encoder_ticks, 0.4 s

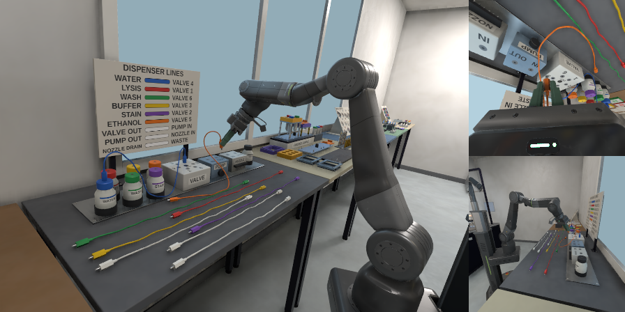R joints 34 34 57 24 64 -56, 613 -352 174, 55 6 -83, -25 97 -9, 14. Torso joints 331. Base. Camera 370 615 410, 19 -94 -28, -97 -22 9
2439,2440,2693,2318,2779,1412,14,331,0,0,2048

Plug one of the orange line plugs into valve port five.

2403,2475,2743,2437,2622,1420,0,331,0,0,2048
